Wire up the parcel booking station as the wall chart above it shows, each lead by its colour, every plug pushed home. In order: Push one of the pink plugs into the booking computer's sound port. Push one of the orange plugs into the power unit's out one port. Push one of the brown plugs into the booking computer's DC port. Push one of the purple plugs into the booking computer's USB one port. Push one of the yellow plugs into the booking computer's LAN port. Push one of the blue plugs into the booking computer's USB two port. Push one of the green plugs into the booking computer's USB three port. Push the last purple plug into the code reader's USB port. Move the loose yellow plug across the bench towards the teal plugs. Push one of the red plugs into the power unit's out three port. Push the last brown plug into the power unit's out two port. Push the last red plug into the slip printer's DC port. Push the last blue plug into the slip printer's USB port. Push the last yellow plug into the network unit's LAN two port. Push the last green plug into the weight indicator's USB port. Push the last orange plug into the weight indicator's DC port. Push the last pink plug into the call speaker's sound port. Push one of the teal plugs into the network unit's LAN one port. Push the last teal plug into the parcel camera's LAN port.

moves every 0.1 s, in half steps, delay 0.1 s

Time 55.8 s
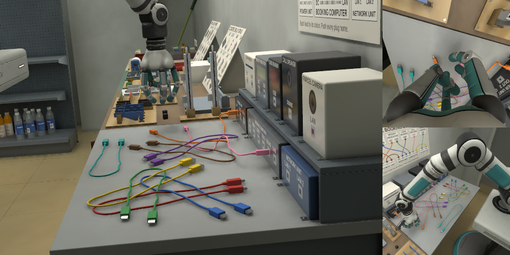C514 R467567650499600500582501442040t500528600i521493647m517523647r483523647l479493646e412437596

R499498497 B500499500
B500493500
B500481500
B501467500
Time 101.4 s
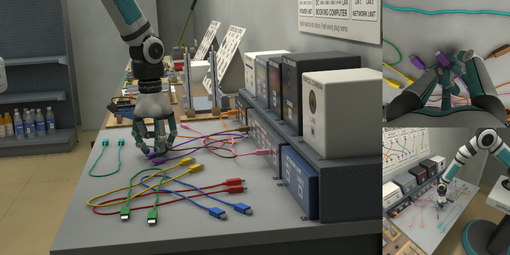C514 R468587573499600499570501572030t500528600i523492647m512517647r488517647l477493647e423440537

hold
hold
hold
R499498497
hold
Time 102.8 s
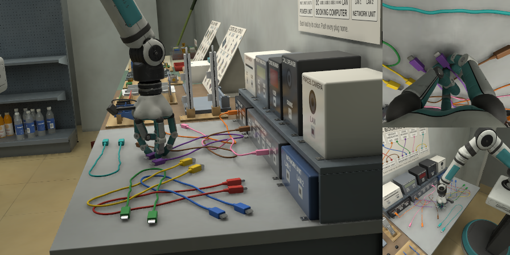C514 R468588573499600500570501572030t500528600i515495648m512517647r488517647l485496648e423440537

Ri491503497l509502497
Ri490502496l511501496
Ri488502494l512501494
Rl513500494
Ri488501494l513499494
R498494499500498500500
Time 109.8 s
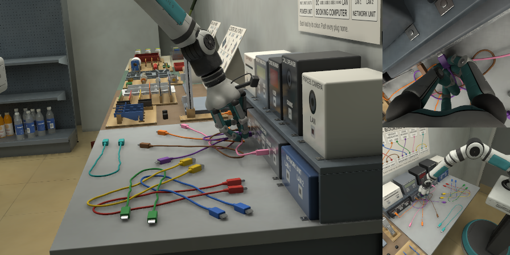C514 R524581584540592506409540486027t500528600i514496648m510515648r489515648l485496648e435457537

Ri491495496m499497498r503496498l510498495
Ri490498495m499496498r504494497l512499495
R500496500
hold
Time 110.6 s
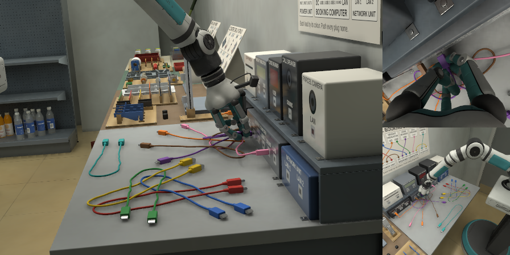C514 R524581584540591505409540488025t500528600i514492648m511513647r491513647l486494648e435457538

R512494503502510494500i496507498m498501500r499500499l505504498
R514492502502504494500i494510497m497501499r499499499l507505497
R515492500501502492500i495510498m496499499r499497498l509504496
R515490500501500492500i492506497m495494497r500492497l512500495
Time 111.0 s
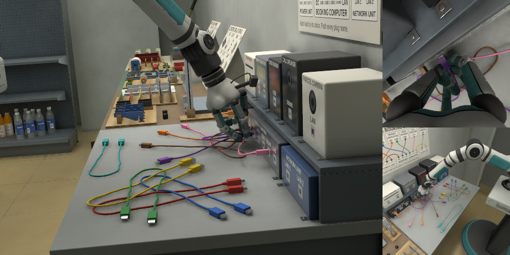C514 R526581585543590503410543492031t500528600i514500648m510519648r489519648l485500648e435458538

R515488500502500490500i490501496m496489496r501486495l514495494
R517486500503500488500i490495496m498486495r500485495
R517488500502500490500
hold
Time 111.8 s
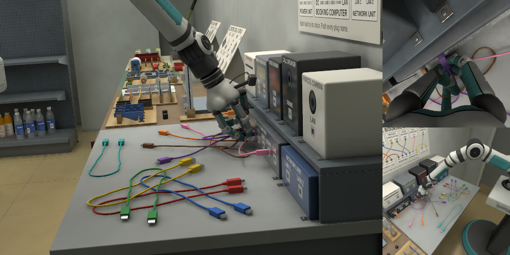C514 R527581584547588504412548492030t500528600i515494648m511517648r489517648l485497648e434458538

Ri504493500m501500500r498500500l501493499
Ri505496500m503505500r497505500l496493500
Ri506500500m503505500r496504500l495495500
Ri509502501m505504499r492502499l493501500
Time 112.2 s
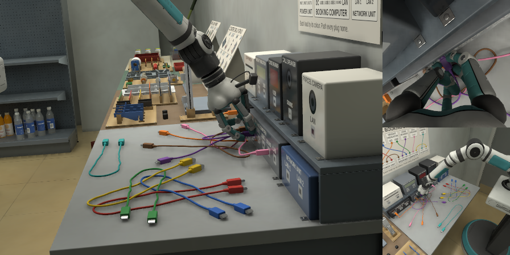C514 R528580584548588504413548492038t500528600i516492646m513523649r488524648l484492647e435458538

Ri512502503m506503499r489499499l489503502
Ri513501504m503500499r491496499l487505503
Ri507498503m499498500r499498500l490505503
Ri495495501m497497501r506499501l504499501
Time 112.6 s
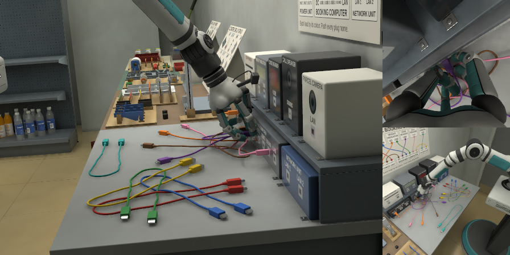C514 R529580585549587504413549493043t500528600i527497649m517524648r478522647l471498649e435458538

Ri491493500r507500501l508497499
Ri491493500
Ri490493499l505499499
Ri493492498r503500499
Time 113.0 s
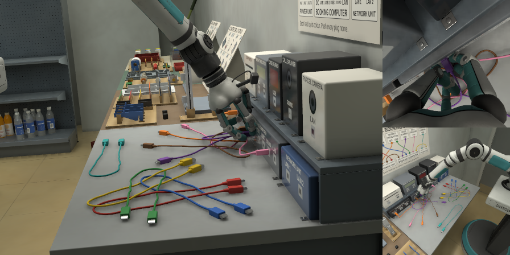C514 R529580585549587504413549493039t500528600i518496649m515522649r484522648l479496648e435458538

Ri496491499m498499499r504500499l501500500
Ri503489500m497499499r505500499l499500500
R486484498i503490500m496499498r505500499
R465470496501502498500i503490500m495499498r506500499
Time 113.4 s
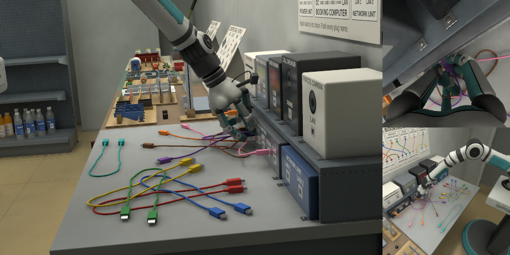C514 R528579585549587504413549493037t500528600i516490647m514522649r486522648l480496648e434456538

R458456492508516501500i507494501r503500499
R460450486517534505500i506503501m502501500r497500500l499499500
R469456475527552507500i505506501m505501500r495500500l498498499
R481476477522544505500i502506500r495501500l498497499
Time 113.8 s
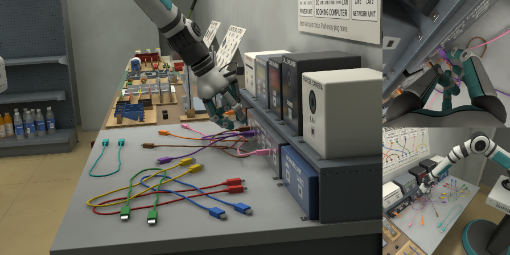C514 R520570582548588504413546518037t500528600i522489648m513522647r487522647l479495648e429445536

Ri501504499m503501500l498498499
R497500497501504503500
hold
R499496497500500500500m501501499
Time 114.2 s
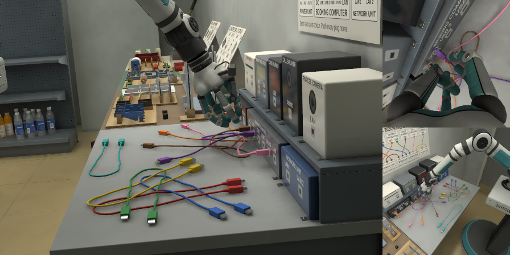C514 R519570581546589503415544528040t500528600i523492647m516523647r484523647l477493647e428445535

R496494494504508500500
R490492487510520502500
R486490477517538505500r499500499
R481490466526556506500
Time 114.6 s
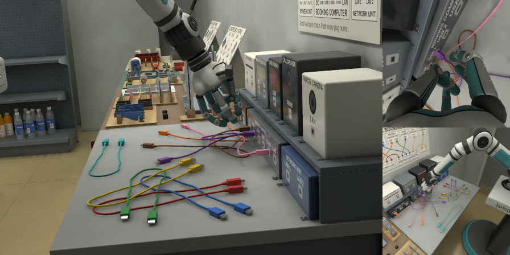C514 R518568578545589502419540544041t500528600i523492647m517523646r484523647l477493647e428443534

R480494459529568508500
R479496455529572509500
R481496456529574509500
R479498455527574507500
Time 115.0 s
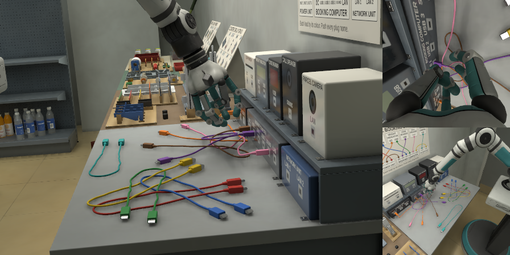C514 R514568569540592499452522585041t500528600i523492647m517523646r483523646l477493647e427439530

R479496457527574507500
R479496455526574506500
R481496456526574506500
R481498458524574505500
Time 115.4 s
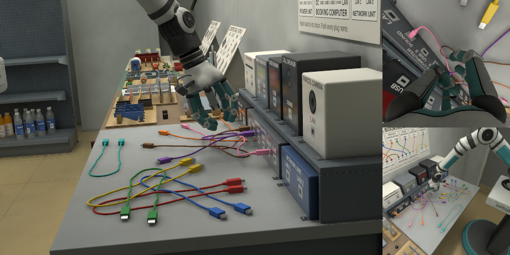C514 R510568560535594497504502600041t500528600i523492647m517523646r483523646l477493647e426435526

R481498458524576505500
R481496458522576505500
R481496456522576505500
R481498456522576505500
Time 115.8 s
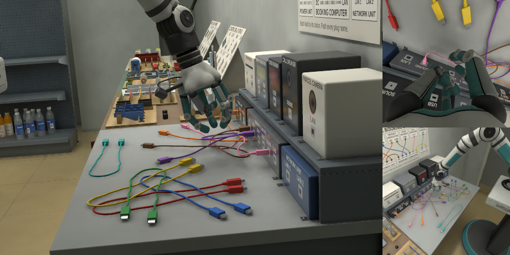C514 R506568551529596495556487582041t500528600i523492647m517523646r483523646l477493647e426433523

R481498458520576504500
R481496458518576503500
R481496458518576503500
R481498458518576503500
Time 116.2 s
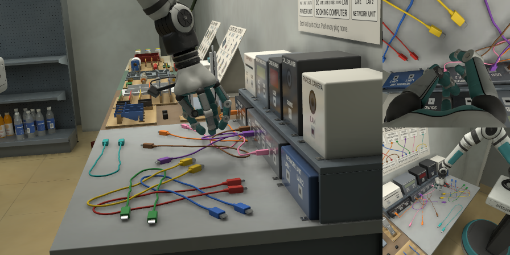C514 R502568543523597494591481536041t500528600i523492647m517523646r483523646l477493647e425430518

R481498458516578502500
R481498458516578504500
R481496458516578504500
R481496458514576503500
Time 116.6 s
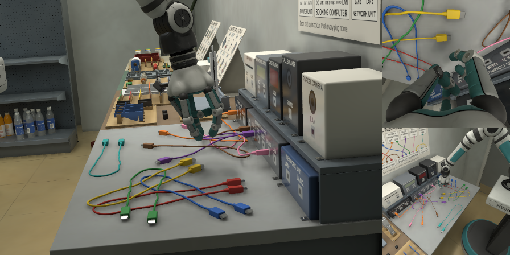C514 R498567534517598494596482478041t500528600i523492647m517523646r483523646l477493647e425428514

R481498458512576503500
R482498458512578503500
R481498458512578503500
R482496458510578502500
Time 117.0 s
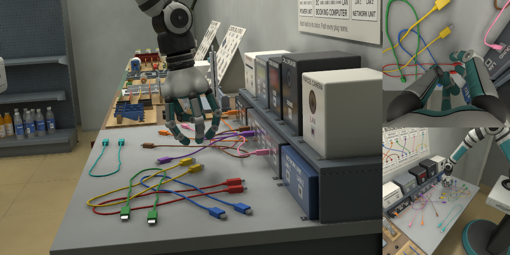C514 R494567525511599494569488428041t500528600i523492647m517523646r483523646l477493647e424427510

R482496458510578502500
R482498458510578502500
R481498458509578504500
R480498459509578504500
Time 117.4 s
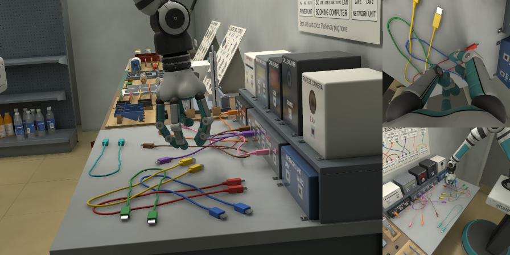C514 R490567517507600496518495402041t500528600i523492647m517523646r483523646l477493647e424425505

R482498460507578503500
R482498458507578505500
R482498458507578505500
R482498460505578504500
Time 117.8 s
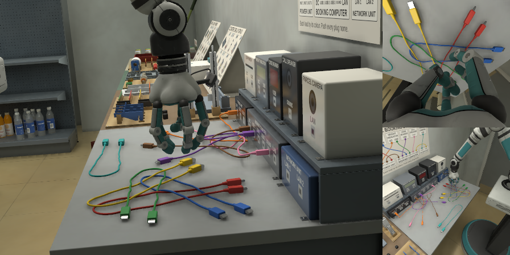C514 R487567508502600499461500408041t500528600i523492647m517523646r483523646l477493647e423424500

R485498468503562503500
R492498484501530503500
R496498494502508501500
R498498499
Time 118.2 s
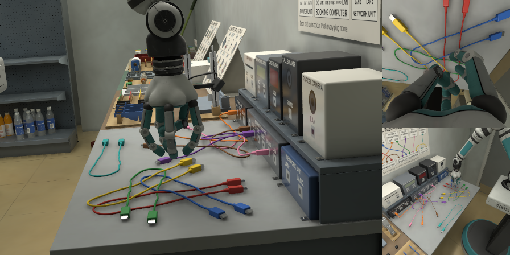C514 R485567504500600501436501423041t500528600i523492647m517523646r483523646l477493647e423423498

hold
hold
B500502500
B500507500
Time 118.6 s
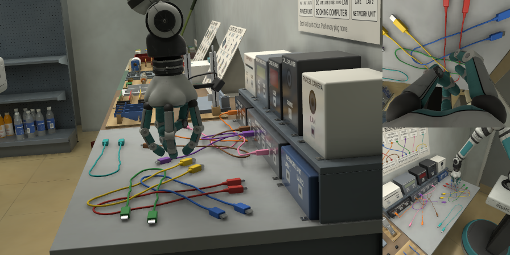C514 R485567505500600501436501423041t500528600i523492647m517523646r483523646l477493647e423423498

B500515500
B500524500
B500533499
B500540499
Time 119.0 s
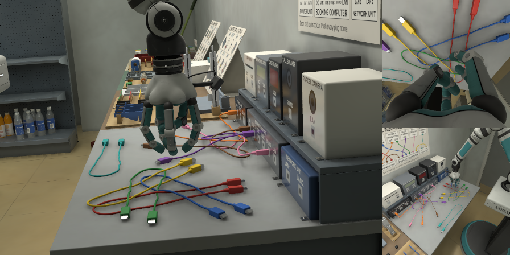C514 R484567513500600501436501423041t500528600i523492647m517523646r483523646l477493647e422423507

B500546499
B499552500
B499557500
B500562499
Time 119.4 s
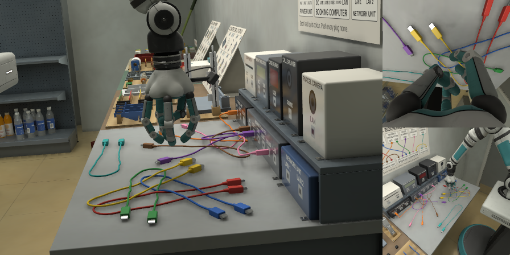C514 R482567535500600501436501423041t500528600i523492647m517523646r483523646l477493647e420423529

B500565499
B500567499
B500568499
B500568499
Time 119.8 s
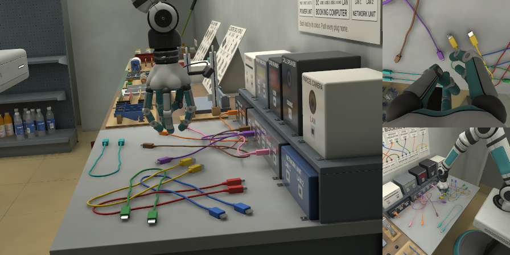C514 R480567563500600501436501423041t500528600i523492647m517523646r483523646l477493647e418423557

B499567499
B499565499
B499562500
B500558500
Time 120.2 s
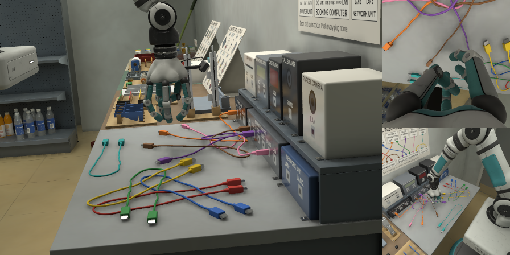C514 R478567591500600501436501423041t500528600i523492647m517523646r483523646l477493647e416423584

B500553499
B500547499
B499540500
B500533500
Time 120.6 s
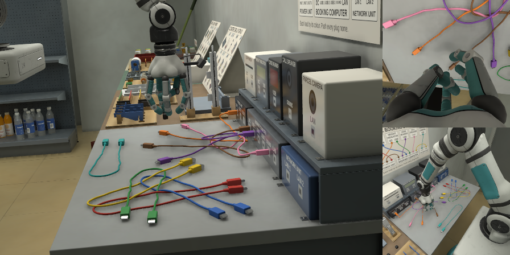C514 R477567611500600501436501423041t500528600i523492647m517523646r483523646l477493647e415423604

B500526499
B500518499
B500509500
hold
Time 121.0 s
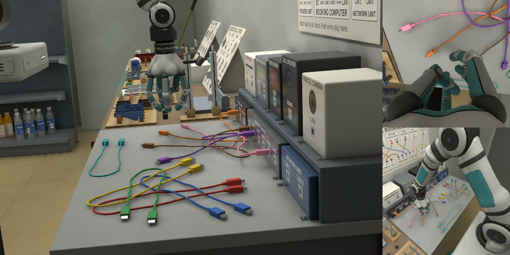C514 R476567619500600501436501423041t500528600i523492647m517523646r483523646l477493647e414423613

hold
hold
hold
hold
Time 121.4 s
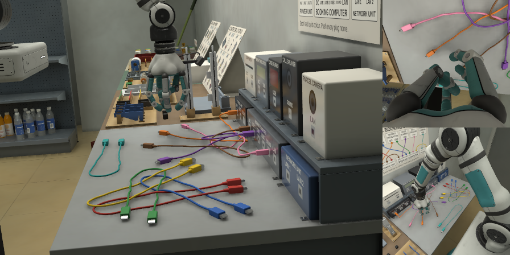C514 R476567619500600501436501423041t500528600i523492647m517523646r483523646l477493647e414423613

hold
hold
R502502453
R507506408
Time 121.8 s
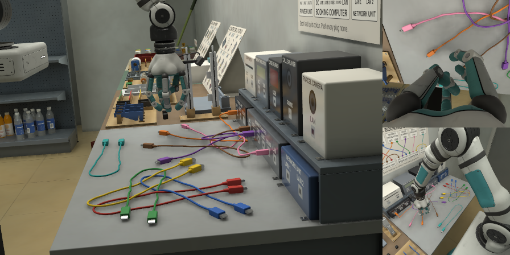C514 R477567616500600501436501423041t500528600i523492647m517523646r483523646l477493647e414423611

R510508375
R511510366
R511510362
R511510362
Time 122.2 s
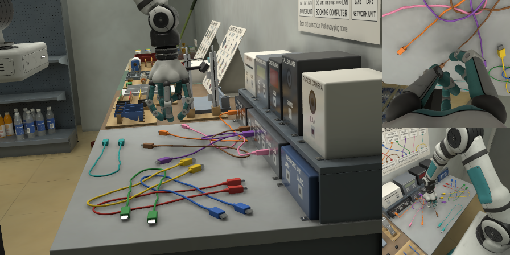C514 R480570588500600502436501423041t500528600i523492647m517523646r483523646l477493647e417426598

R511510362
R512510364
R512510364
R513510363
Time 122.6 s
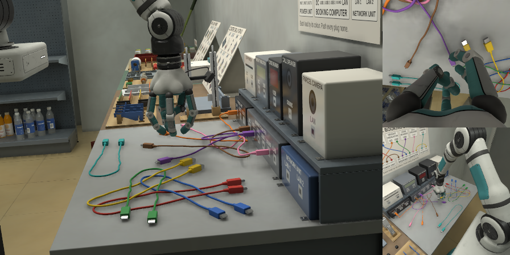C514 R483572559500600502436502423041t500528600i523492647m517523646r483523646l477493647e420433583

R510510364498498499500
R509508372
R509506393
R506506421
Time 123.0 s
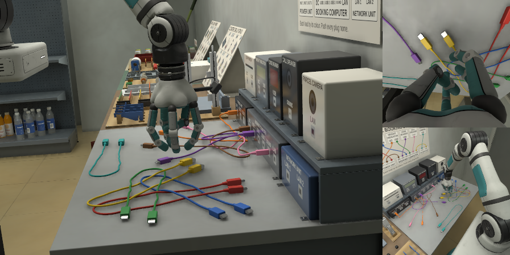C514 R485574532500600502436502423041t500528600i523492647m517523646r483523646l477493647e421442570

R502502458
hold
hold
hold
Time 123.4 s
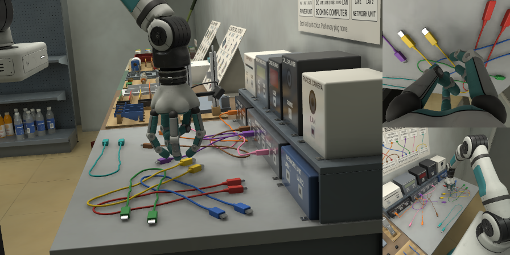C514 R486575527500600501437501423041t500528600i523492647m517523646r483523646l477493647e421444567

hold
hold
hold
hold
hold
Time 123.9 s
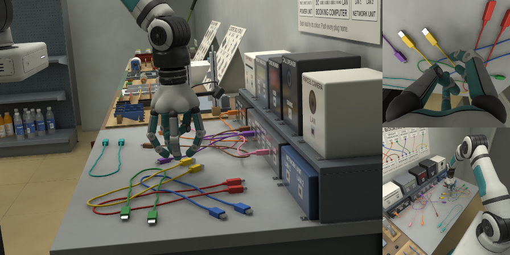C514 R486575527500600501437501423041t500528600i523492647m517523646r483523646l477493647e421444567

R498498504
hold
hold
hold
hold
